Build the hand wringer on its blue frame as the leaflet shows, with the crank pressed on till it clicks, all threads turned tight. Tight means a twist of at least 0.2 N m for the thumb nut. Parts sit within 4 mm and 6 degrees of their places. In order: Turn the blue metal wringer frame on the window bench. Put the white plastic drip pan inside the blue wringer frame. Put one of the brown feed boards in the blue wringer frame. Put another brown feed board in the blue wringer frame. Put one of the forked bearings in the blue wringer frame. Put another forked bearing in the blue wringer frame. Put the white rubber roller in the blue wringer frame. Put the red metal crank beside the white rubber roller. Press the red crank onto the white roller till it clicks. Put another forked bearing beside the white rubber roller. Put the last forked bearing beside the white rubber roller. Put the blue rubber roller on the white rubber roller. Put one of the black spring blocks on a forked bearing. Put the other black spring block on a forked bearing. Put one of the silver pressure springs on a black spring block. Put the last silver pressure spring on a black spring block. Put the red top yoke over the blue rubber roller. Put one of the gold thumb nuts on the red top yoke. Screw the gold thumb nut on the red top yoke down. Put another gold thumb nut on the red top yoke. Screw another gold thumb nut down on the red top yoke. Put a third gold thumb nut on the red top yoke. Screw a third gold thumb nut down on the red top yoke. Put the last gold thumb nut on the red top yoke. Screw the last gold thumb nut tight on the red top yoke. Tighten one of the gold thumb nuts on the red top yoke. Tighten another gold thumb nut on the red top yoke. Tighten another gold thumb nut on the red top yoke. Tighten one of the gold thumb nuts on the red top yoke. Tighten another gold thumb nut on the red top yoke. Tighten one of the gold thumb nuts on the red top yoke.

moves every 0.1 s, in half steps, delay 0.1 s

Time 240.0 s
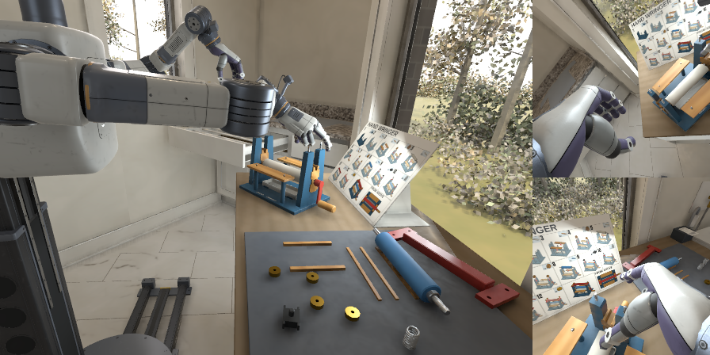C521 R541549468540582540575496434096t515490624i523601626m506603626r490540567l479539560e493515384 L469510520500600500412500453042t515482625i521425625m504424625r488424622l473422609e385503546

R493434511493486498500t500513501i501491500m500489500
R488442517487474497500t500510500i501493499m500489500
R485468523483466496500t500509499i500491499m500489499
R486486524483462496500t500510500i500490500m500489500e505478493
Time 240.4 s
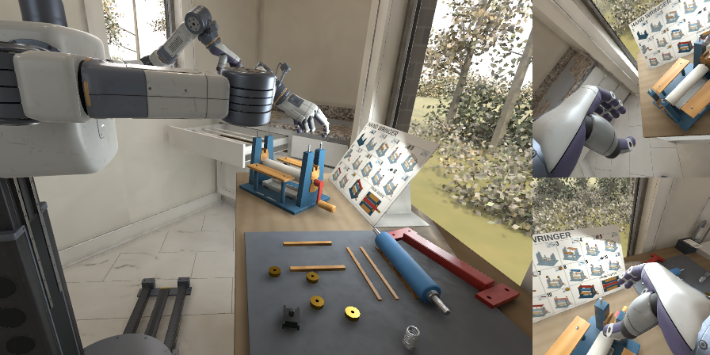C521 R538539471536585540583490446067t515505625i524587626m506587625r490540567l479539560e493509384 L468510520500600500412500453042t515482625i521425625m504424625r488424622l473422609e385503546

R486500524482462497500t500503500i500495500m500495500e502482493
R486506524482462497500t500504500i500496500m500496500
R483508527483464496500t500503500
R483510527482464494500
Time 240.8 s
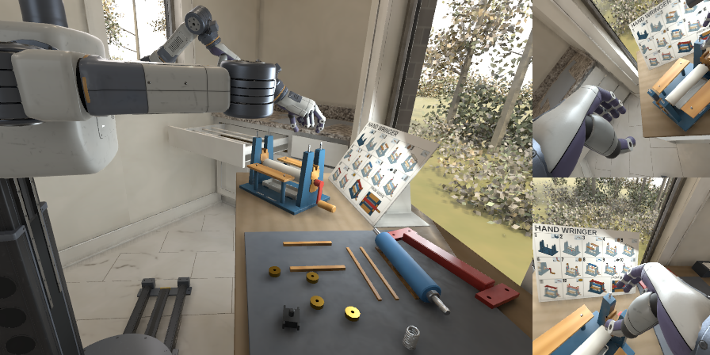C521 R536540476529588537594483469054t515511625i524581625m506581625r490540567l479539560e494507382 L468510520500600500412500453042t515482625i521425625m504424625r488424622l473422609e385503546

R483510527482462494500t501509499i500495499m500495499r500501499l500500499
R485508525482462497500t500500499i500499500m500499500l500499500
R485508525483462496500t500499500i500501500m500501500l500499500
R485508525483464496500l500500501e500492503
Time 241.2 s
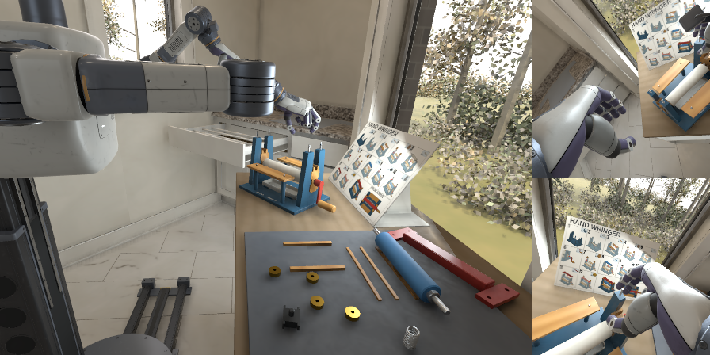C521 R532541480523592533597478495049t515514624i524579625m506579625r490541566l479539560e494506382 L468510520500600500412500453042t515482625i521425625m504424625r488424622l473422609e385503546

R483508527483462496500e498488504 Le500498500
R483508527482462497500
R483510527482462497500
R486508527483464496500
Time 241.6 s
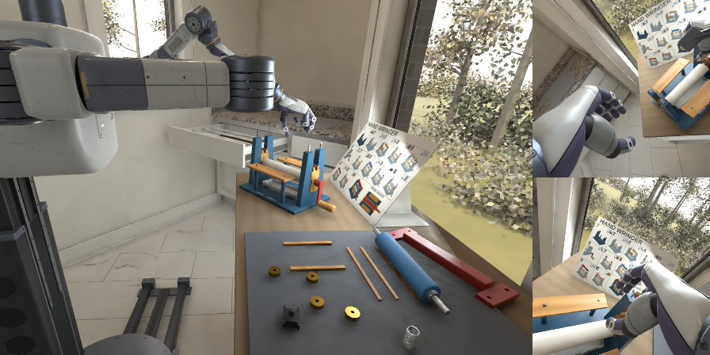C521 R529543485518595526595476522052t515513624i524580625m506580625r490541566l478539560e493505383 L468510520500600500412500453042t515482625i521425625m504424625r488424622l473422609e385503546

R485510525483464496500
R485510525483464496500
R483510527483462496500
R483512527483462496500
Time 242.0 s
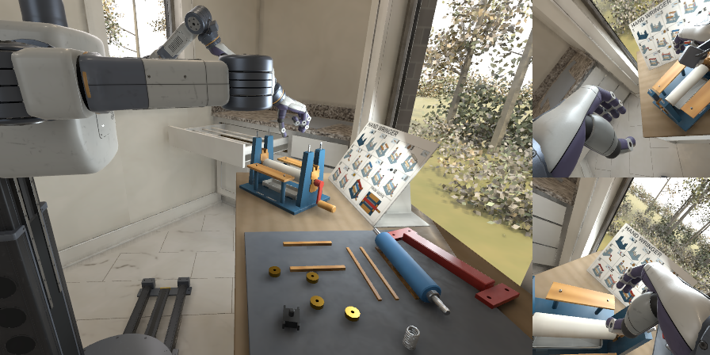C521 R526545490515597519586477546052t515513624i524580625m506580625r490541566l478539560e493505386 L468510520500600500412500453042t515482625i521425625m504424625r488424622l473422609e385503546

R485528525483464496500e493498516
R485554523485470497500e492514522
R488580517487476497500e493534516
R492598509e494572508
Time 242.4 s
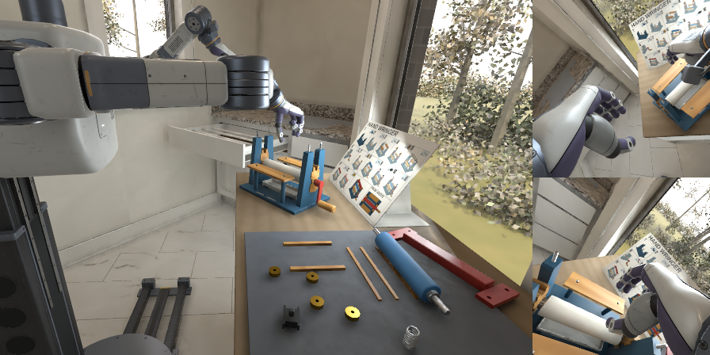C521 R523554494514598512574482565052t515513624i524580625m506580625r490541566l478539560e491507389 L468510520500600500412500453042t515482625i521425625m504424625r488424622l473422609e385503546

R500592503e494574502
R500574500e494558502
R502546499e497526503
Re499512498
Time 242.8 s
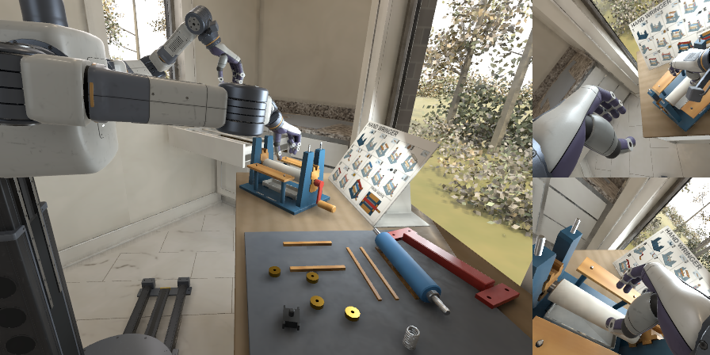C521 R523569494514598511572482567052t515513624i524580625m506580625r490541566l478539560e490518390 L469510520500600500412500453042t515482625i521425625m504424625r488424622l473422609e385503546

R500506500
hold
hold
R500518500
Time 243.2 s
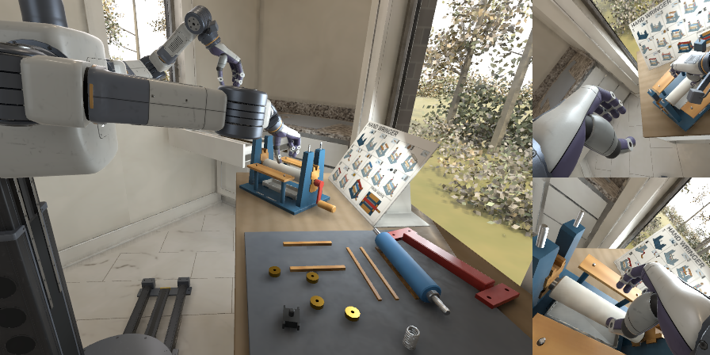C521 R523570494514598512572482567052t515513624i524580625m506580625r490541566l478539560e490519390 L468510520500600500412500453042t515482625i521425625m504424625r488424622l473422609e385503546

R498534501
R498548501
R501546502
R500544500e490542500
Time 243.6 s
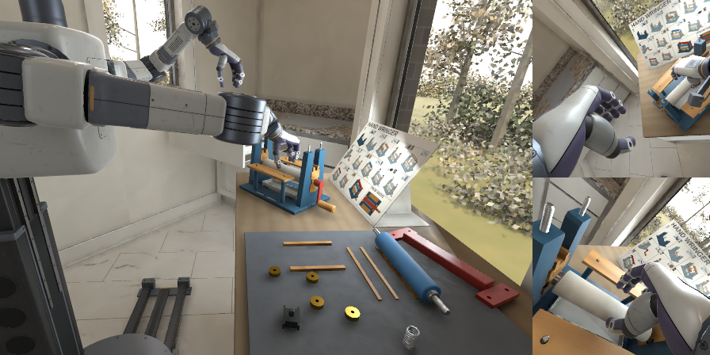C521 R523577495514598512572482567052t515513624i524580625m506580625r490541566l478539560e489523390 L468510520500600500412500453042t515482625i521425625m504424625r488424622l473422609e385503546

R500536500
R499524498
hold
hold
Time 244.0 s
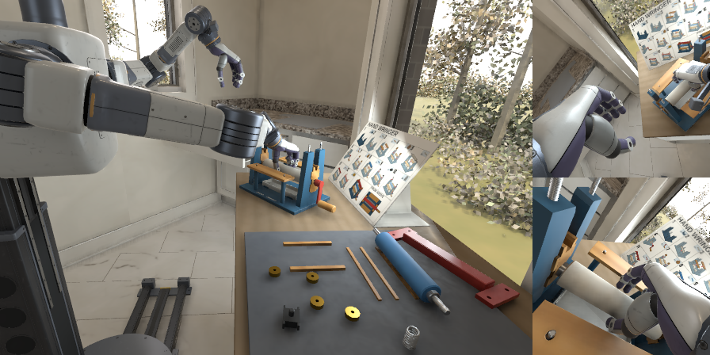C521 R523582495514598512572482567052t515513624i524580625m506580625r490541566l478539560e488528390 L469510520500600500412500453042t515482625i521425625m504424625r488424622l473422609e385503546

hold
Rt500506500i500495500m500495500
hold
Ri500495500
Rt500499500i500495500m500496500
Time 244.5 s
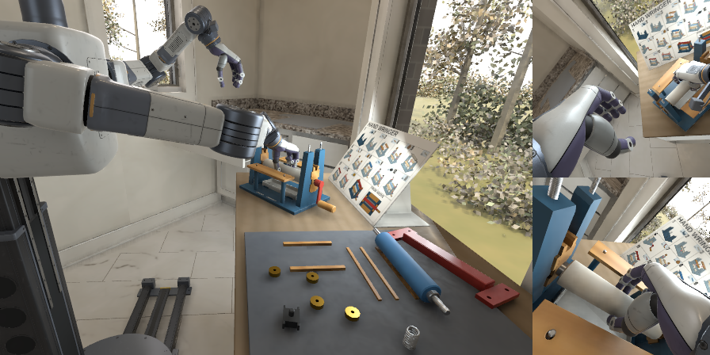C521 R523582494514598512572482567043t515517625i524575625m506575625r490541566l478539560e488528390 L468510520500600500412500453042t515482625i521425625m504424625r488424622l473422609e385503546

Rt500499500i500495500m500496500
R501500502i500501500m500496500
Rt500505500i500498500m500499500l500500499
Rt501516497i499493498m500495498r500500498l501500498
Rt502527494i499487498m500490497r500500497l501500497
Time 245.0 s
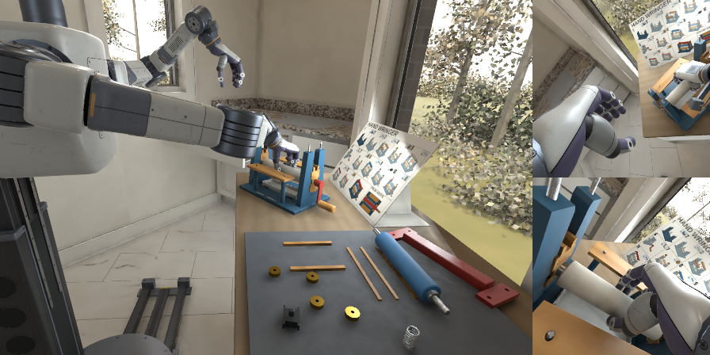C521 R523582495514598512572482567041t515517625i524573625m506573625r490541566l478539560e488528391 L468510520500600500412500453042t515482625i521425625m504424625r488424622l473422609e385503546

Rt502529492i499486497m500487496
Rt502529492i498485497m500486496r500500497l501500497
R502500499i498485496r500500497
R503500497l501500498
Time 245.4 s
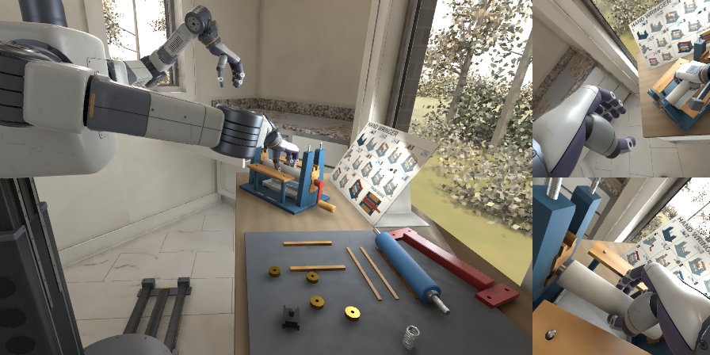C521 R523582495514598512572482567038t515519624i523572625m506572625r490541561l479539556e488528390 L468510520500600500412500453042t515482625i521425625m504424625r488424622l473422609e385503546

R505500496r500500497l500500498
R506500495
Rt502529492r500501497l500500498
hold
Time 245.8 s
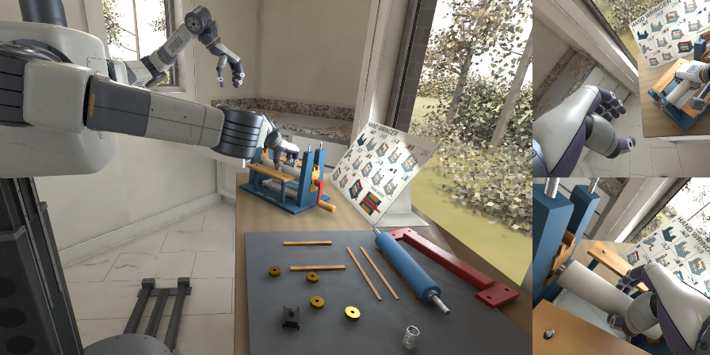C521 R523582494514598512572482567038t515519624i524572625m506572625r491541558l479539554e488528390 L468510520500600500412500453042t515482625i521425625m504424625r488424622l473422609e385503546

hold
R502500499t501515497i499492499m500493498
Rt499500500i500499500m500499500r500499501l500500501
R500500500t500498500i500502500m500502500
Rt500496500i500504500m500504500
Rt500495500i500507500m500507500r500500502l500500502
R500498500t499497500r500500503l500500503
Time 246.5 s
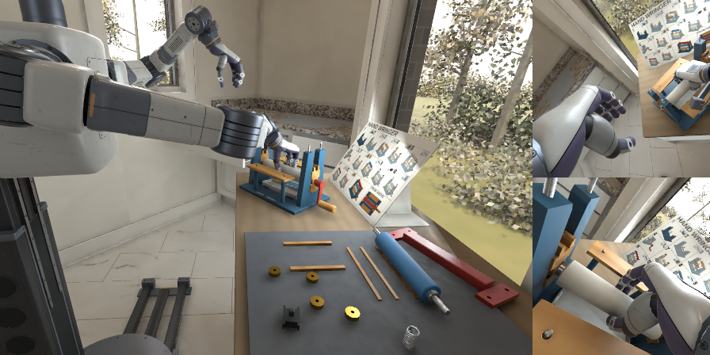C521 R523582494514598512572482567045t516515625i524575626m507575625r491540559l479539554e488528390 L468510520500600500412500453042t515482625i521425625m504424625r488424622l473422609e385503546

R500486500i500503500m500503500r500499503l500500503
R500468500t500501500r500499503l500500503
R500448500l500500503
R498434501t500501500r499500502
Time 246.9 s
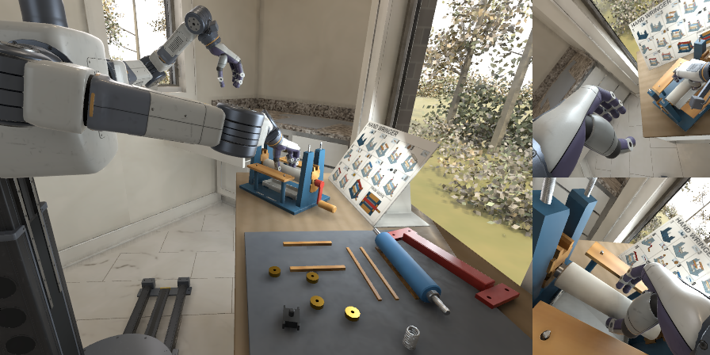C521 R524578494514598512572482566051t515513625i524579626m507580625r491539562l478539557e489526390 L469510520500600500412500453042t515482625i521425625m504424625r488424622l473422609e385503546

R500438500r499500502
R498450501
R500472500r500501502
hold
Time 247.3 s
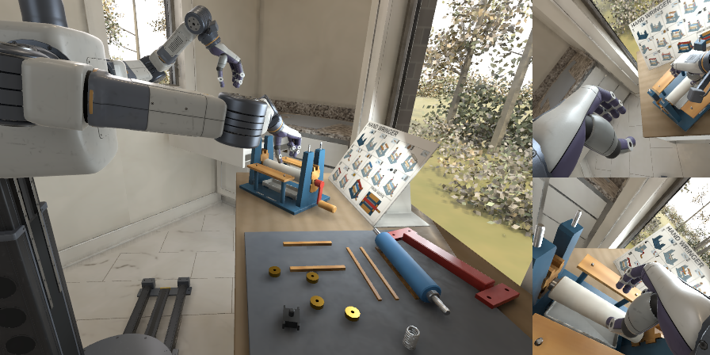C521 R523568494514598512572482567050t515514625i524579626m507579625r490539565l478539559e490521389 L468510520500600500412500453042t515482625i521425625m504424625r488424622l473422609e385503546

hold
hold
R499474498t500497500i500503500m500503500e504478499
R499446498
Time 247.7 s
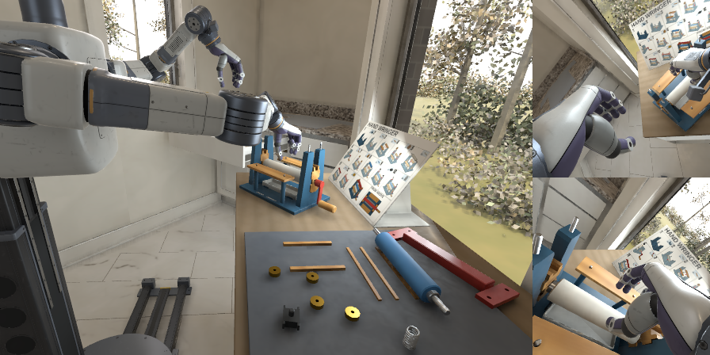C521 R523566494514598512572482567051t515513625i524580626m507580625r490540566l478539559e490520389 L469510520500600500412500453042t515482625i521425625m504424625r488424622l473422609e385503546

R500408500t500498500
R500392497
R505378491e506422492 Le500500500
R514384476500504500500e509412485
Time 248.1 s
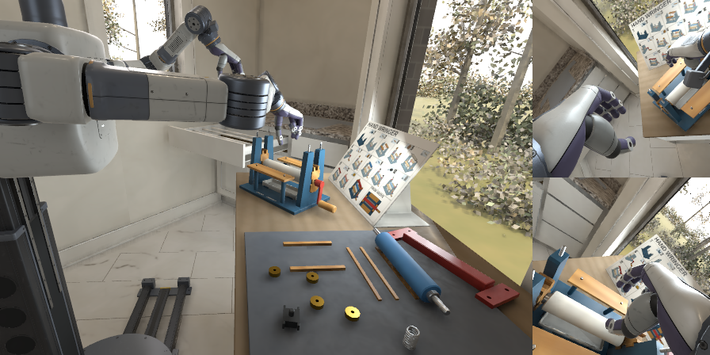C521 R524547494514598512572482566056t515512625i524582626m507582625r490540566l478539559e491510388 L468510520500600500412500453042t515482625i521425625m504424625r488424622l473422609e385503546

R532410448498508501500e515438462
R546448421500514503500
R558496403500516503500
R560528399500516503500
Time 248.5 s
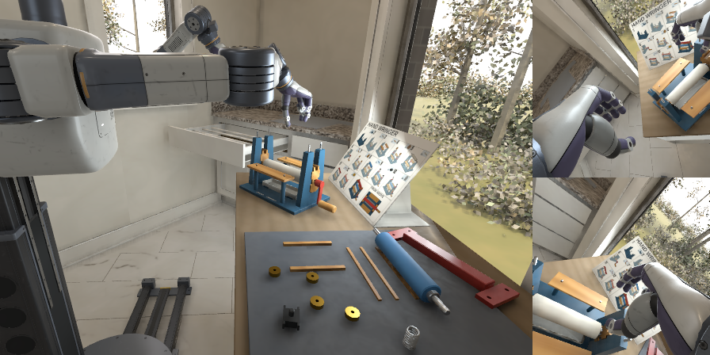C521 R531535481514598511577482561056t515512625i524582626m507582625r490540566l478539559e495502378 L468510520500600500412500453042t515482625i521425625m504424625r488424622l473422609e385503546

R560548399498516501500
R558554401498518501500e516526422
R558556403498518501500e513522422
R558556403500518503500
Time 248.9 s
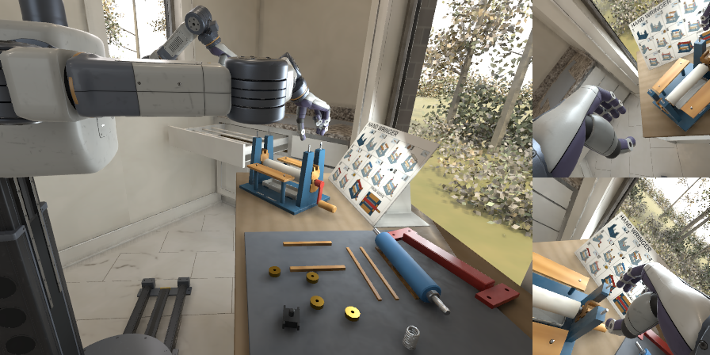C521 R542545462514599509584483552056t515512625i524582626m507582625r490540566l478539559e498507363 L468510520500600500412500453042t515482625i521425625m504424625r488424622l473422609e385504546

R559556402500516503500
R558554401500516503500
R558554401498516501500
R557554402498518501500e495522437
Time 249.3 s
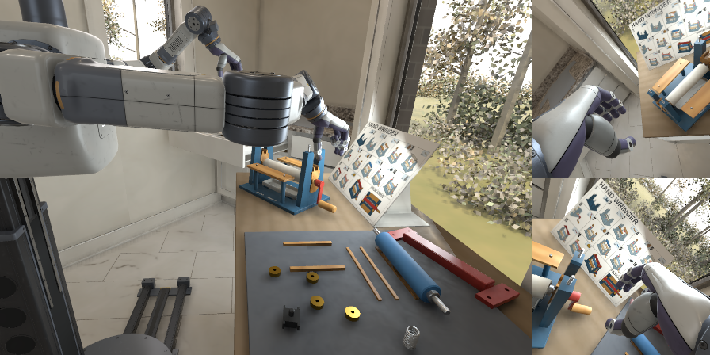C521 R553555443513599507589485543056t515512625i524582626m507582625r490540566l478539559e499513350 L469510520500600500412500453042t515482625i521425625m504424625r488424622l473422609e385503546

R558554403498518501500e494518445
R559554402498518501500e491518445
R559556402500516503500e491522451
R558556401498516501500e489520452
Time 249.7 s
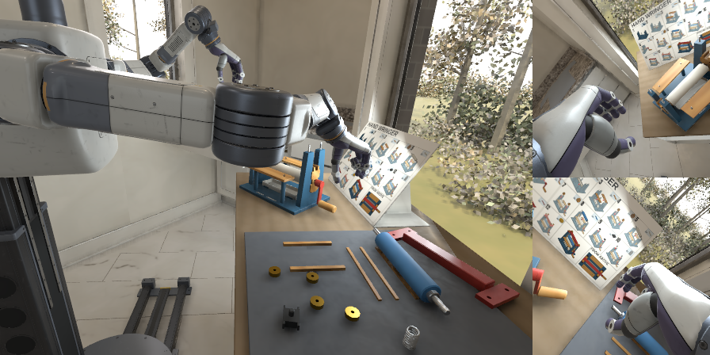C521 R564565425513599505594486532056t515512625i524582626m507582625r490540566l478539559e497517339 L468510520500600500412500453042t515482625i521425625m504424625r488424622l473422609e385503546

R558556401498516501500
R557554402498516501500
R557554402500518503500
R558554403501518502500
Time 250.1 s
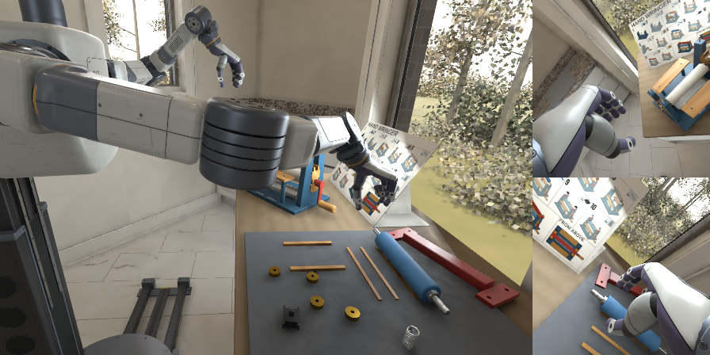C521 R575576406512599503597488522056t515512625i524582626m507582625r490540566l478539559e495521333 L468510520500600500412500453042t515482625i521425625m504424625r488424622l473422609e385503546

R556554405500516500500
R553548413500514500500e493516488
R541540430498512501500e497506497
R529526450500510500500
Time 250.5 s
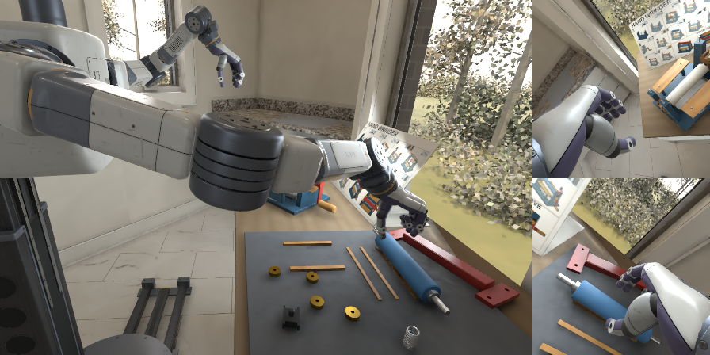C521 R584585389511599502599489513056t515512625i524582626m507582625r490540566l478539559e494524330 L469510520500600500412500453042t515482625i521425625m504424625r488424622l473422609e385503546

R514514476
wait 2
R500500500
hold
R500510500497500500500
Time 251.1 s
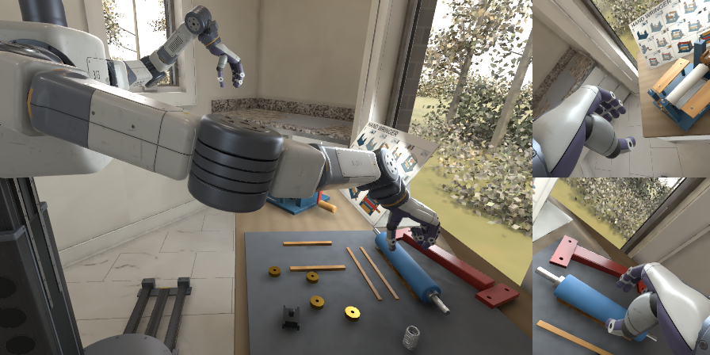C521 R586587386511599502599488510056t515512625i524582626m507582625r490540566l478539559e494525330 L468510520500600500412500453042t515482625i521425625m504424625r488424622l473422609e385503546

R502530499497502500500
R502546499497502500500
R502552499
R501548502
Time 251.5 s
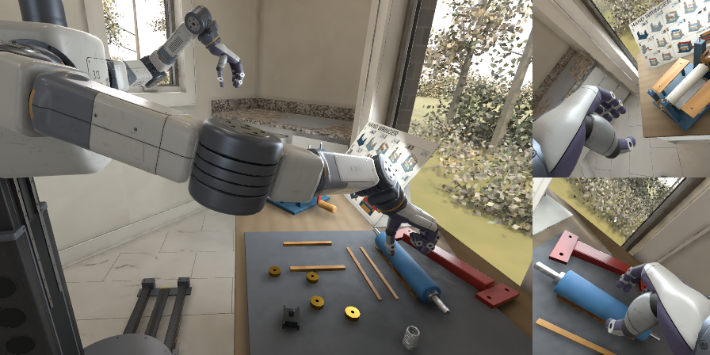C521 R586592386511599500599489510056t515512625i524582626m507582625r490540566l478539559e494528332 L468510520500600500412500453042t515482625i521425625m504424625r488424622l473422609e385503546

R498544501
R500532500
hold
hold
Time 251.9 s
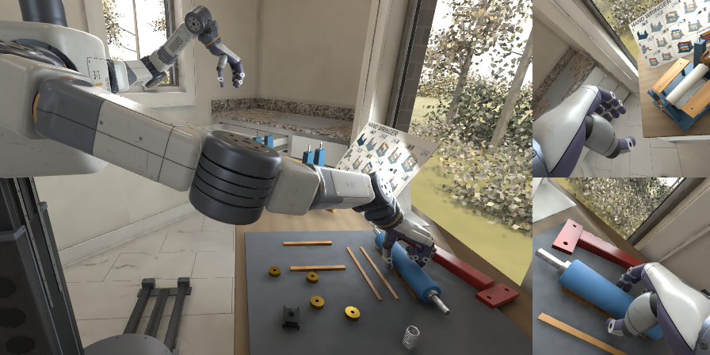C521 R586600386511599500599489510056t515512625i524582626m507582625r490540566l478539559e493532334 L468510520500600500412500453042t515482625i521425625m504424625r488424622l473422609e385503546

hold
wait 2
Rt500505500i500495500m500495500
hold
Rt500505500i500495500m500495500
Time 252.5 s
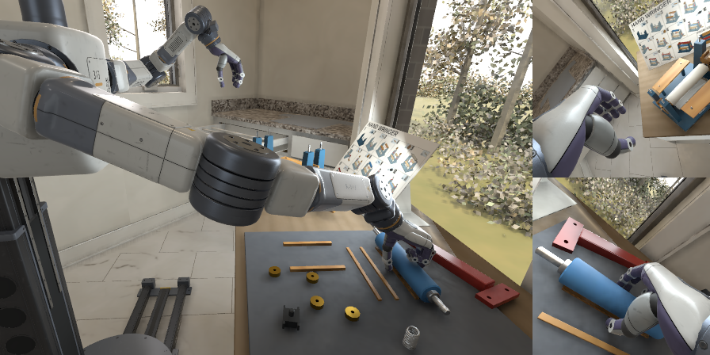C521 R586600386512599500599488510049t515515625i524579626m507579625r490540566l478539559e493532334 L468510520500600500412500453042t515482625i521425625m504424625r488424622l473422609e385503546

Rt500504500i500494500m500495500
Rt500504500m500495500
Rt500504500i500494500m500495500
Rt500504500i500494500m500495500
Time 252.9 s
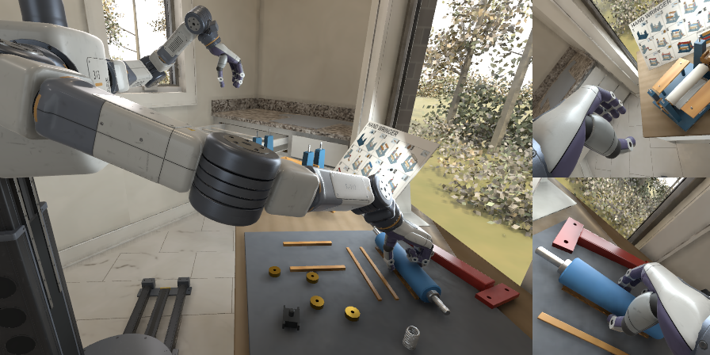C521 R587600386512599500599488510039t515519625i524573626m507573625r490540566l478539559e493532334 L468510520500600500412500453042t515482625i521425625m504424625r488424622l473422609e385503546

Rt500506499i499497499m500497499
Rt501520495i499491497m499492497r500500498l501500498
Rt503532490i498485496m499487495r500500497
R500492500t503535488i498483495m499485494r500500497l501501497
R500478500t503535488i498482495m499483494r500500497
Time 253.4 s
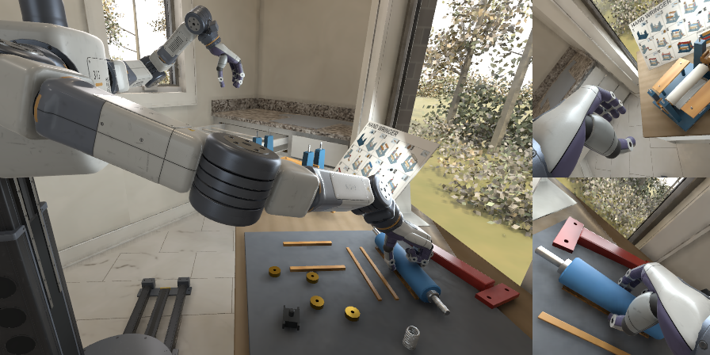C521 R586600386511599500599489510035t515522624i524571625m506572625r490540563l479539557e493532334 L469510520500600500412500453042t515482625i521425625m504424625r488424622l473422609e385503546

R501462502i498481495r500500497l501500498
R501448502r500500497l500500498
R498446501r500500497l500500498
R497448500
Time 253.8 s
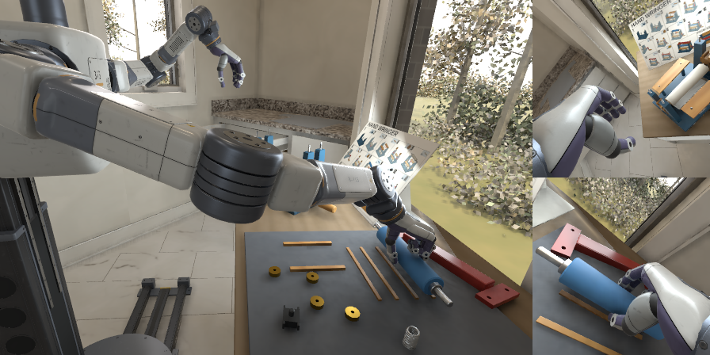C521 R587593386512599500599488510034t515521624i524571625m506571625r490540560l479540554e494529332 L469510520500600500412500453042t515482625i521425625m504424625r488424622l473422609e385503546

R497462500r500501497l500501498
R500478500e502486496
Re503490500
Rr500501499l500501499
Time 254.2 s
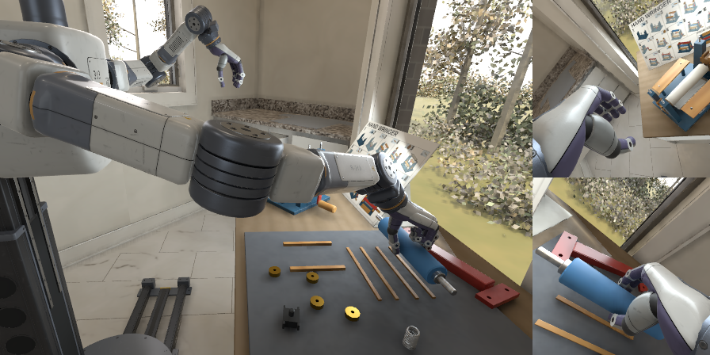C521 R587589386511599500599489510034t515521624i524571625m506571625r490541557l478541552e494526331 L469510520500600500412500453042t515482625i521425625m504424625r488424622l473422609e385503546

R498494501
R498490501
R498470501r499501499l500500499
R499444498
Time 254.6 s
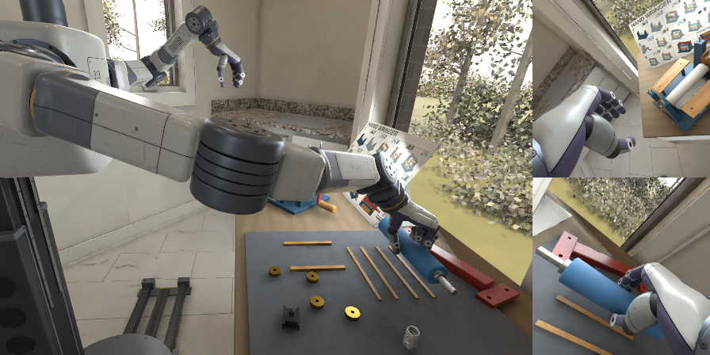C521 R587588386511599500599489510034t515521624i524571625m506571625r490542557l478542551e494525331 L469510520500600500412500453042t515482625i521425625m504424625r488424622l473422609e385503546

R499410498
R497388500
R497374503e504446486
R497372503e502444490
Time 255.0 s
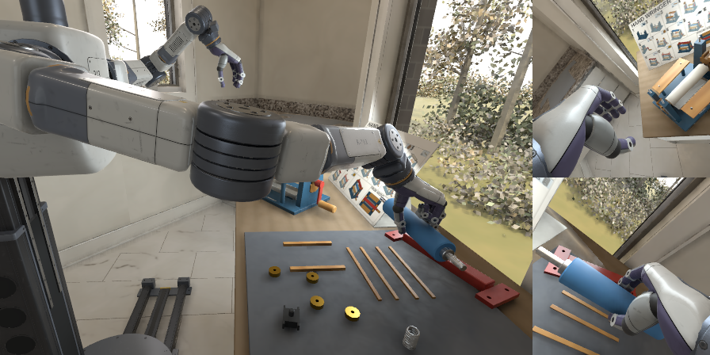C521 R587570386512599500599488510034t515521624i524571625m506571625r490542556l478541551e494518328 L469510520500600500412500453042t515482625i521425625m504424625r488424622l473422609e385503546

R495372504e502444493
R491376515500498500500e504444502
R480388532500494500500e504450507
R468396555500490500500e504454515
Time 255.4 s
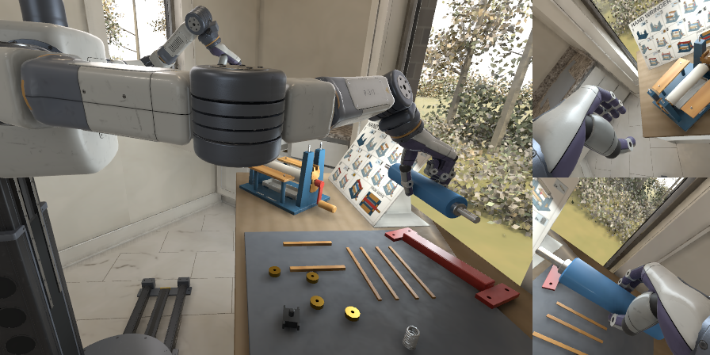C521 R585547388512599500599488511034t515521624i524571625m506571625r490542556l478541551e495508327 L469510520500600500412500453042t515482625i521425625m504424625r488424622l473422609e385503546

R453422578500486500500e506466523
R444448593500484500500e506476526
R438474600500482500500e507486531
R439484605500482500500
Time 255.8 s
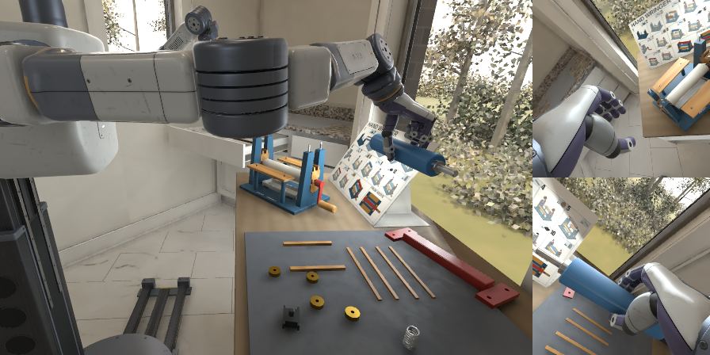C521 R576537404512599502597488521034t515521624i524571625m506571625r490542556l478541551e496503332 L469510520500600500412500453042t515482625i521425625m504424625r488424622l473422609e385503546

R437494603500482500500
R437494606500482500500
R436496605500482500500e508494551
R436496605500482500500e507492556
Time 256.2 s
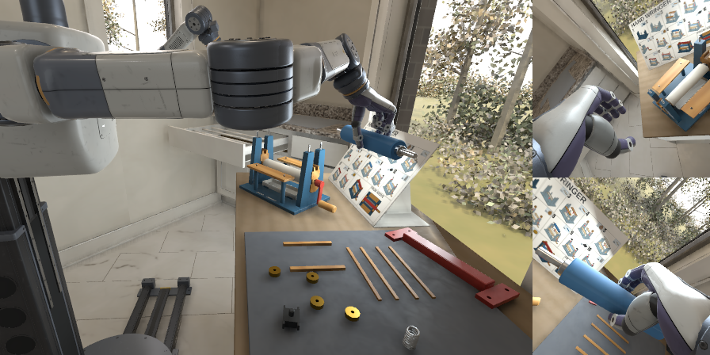C521 R564537424512599503594488532034t515521624i524571625m506571625r490542556l478541551e498503341 L469510520500600500412500453042t515482625i521425625m504424625r488424622l473422609e386503546

R437494603501482502500e504492556
R437494606501482502500e504496564
R437496603502482499500e502496566
R436496605502482499500e500500570
